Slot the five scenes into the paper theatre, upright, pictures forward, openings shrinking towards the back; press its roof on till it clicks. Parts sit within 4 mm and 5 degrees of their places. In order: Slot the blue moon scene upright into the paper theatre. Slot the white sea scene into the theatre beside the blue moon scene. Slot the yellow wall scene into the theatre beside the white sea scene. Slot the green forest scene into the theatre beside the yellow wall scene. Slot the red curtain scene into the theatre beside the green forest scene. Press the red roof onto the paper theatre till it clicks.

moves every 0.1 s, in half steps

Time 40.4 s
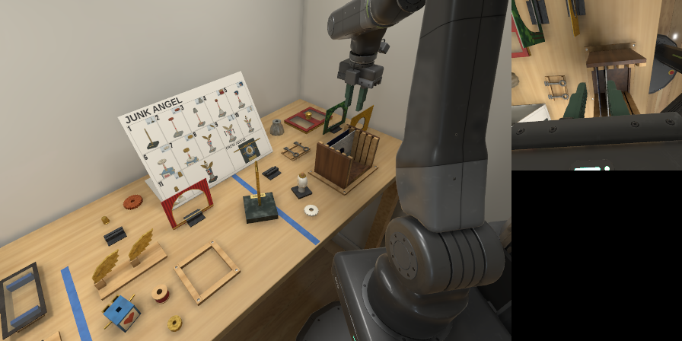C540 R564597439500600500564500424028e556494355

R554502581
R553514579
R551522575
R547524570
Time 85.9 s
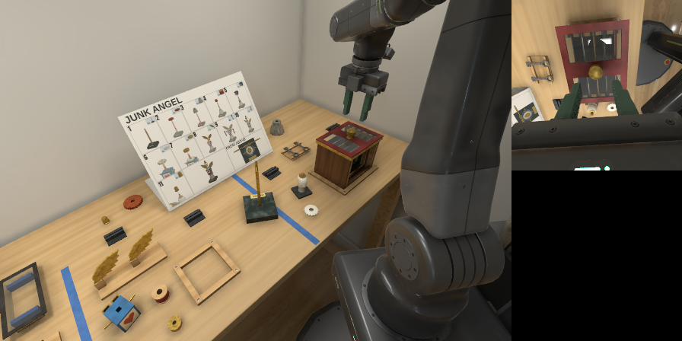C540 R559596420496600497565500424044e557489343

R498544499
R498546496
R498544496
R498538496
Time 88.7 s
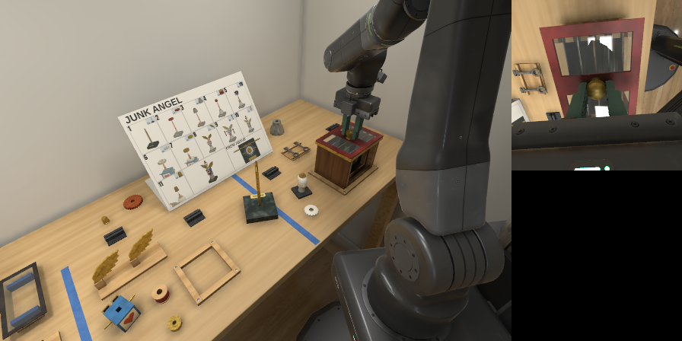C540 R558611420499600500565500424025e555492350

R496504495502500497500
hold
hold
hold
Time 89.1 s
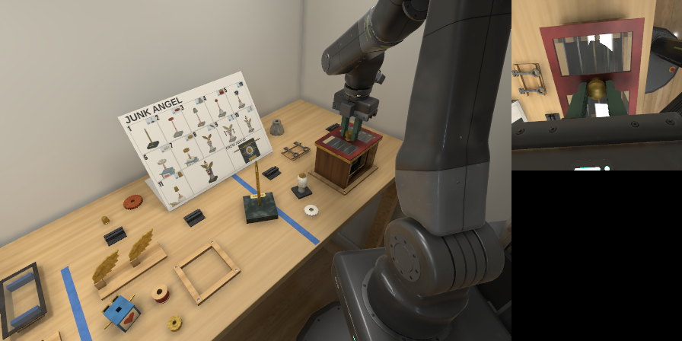C540 R558611419500600501565500424025e554492349

hold
hold
hold
R499500497500500500517
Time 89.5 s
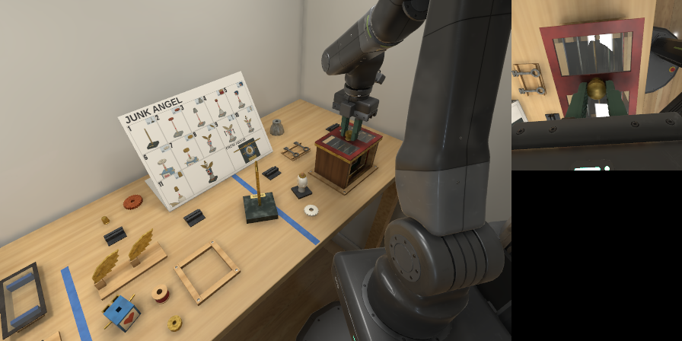C540 R558611419500600501565500424025e554492349

hold
hold
hold
hold
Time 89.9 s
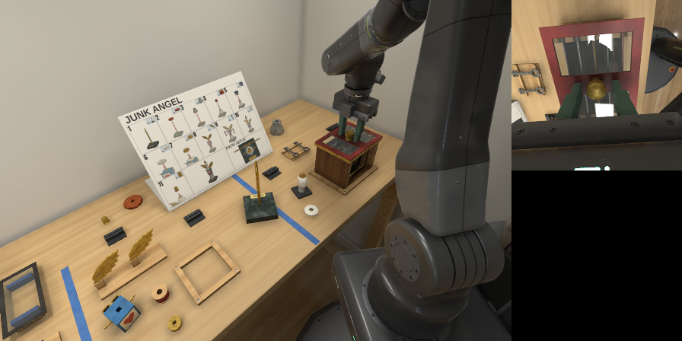C540 R558612419500600500565500424042e554492349

R498484499
R498462499
R499434495
R500414488
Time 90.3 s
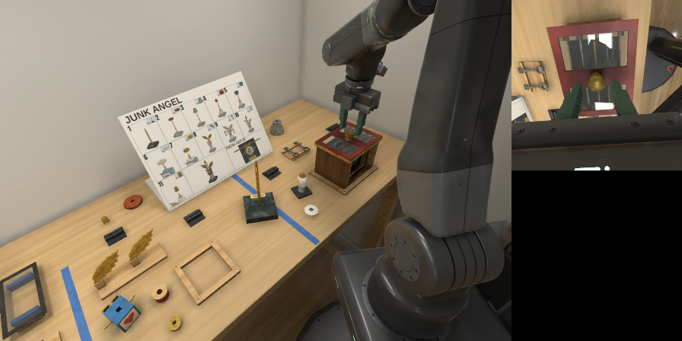C540 R557604419500600500565500424042e555490344

R500408477
R501416459
R501434452
R502458454
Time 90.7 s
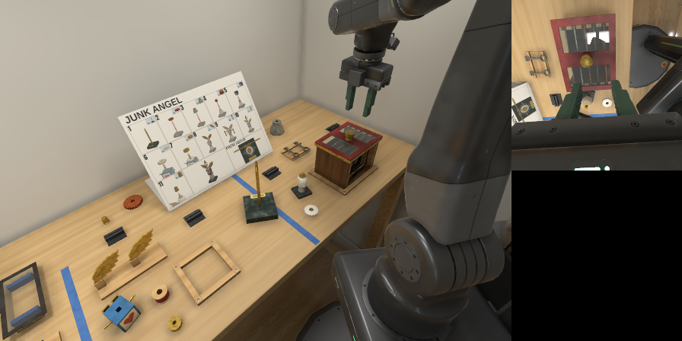C540 R558586412500600501565500424042e558486328

R501478471
R498492487
hold
R499500497
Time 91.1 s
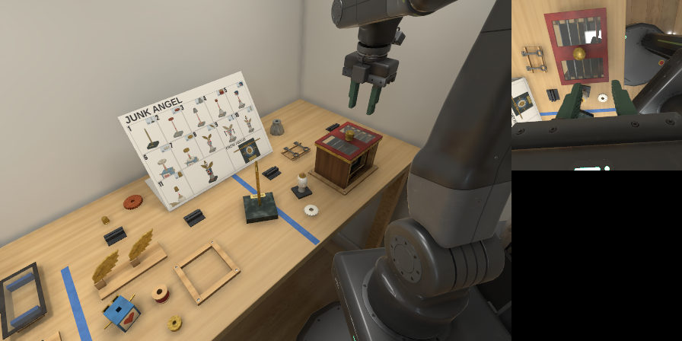C540 R558583408500600501565500424042e559485324

hold
hold
hold
hold
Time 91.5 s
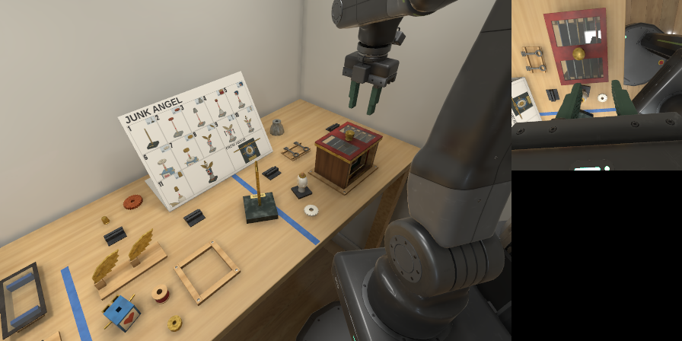C540 R558583408500600500565500424042e559485324

hold
hold
hold
hold
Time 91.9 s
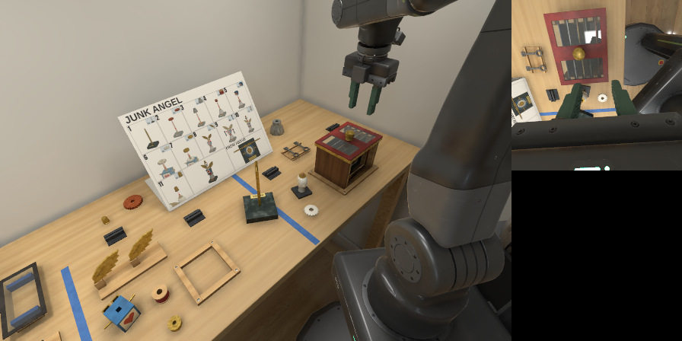C540 R558583408500600500565500424042e559485324

done
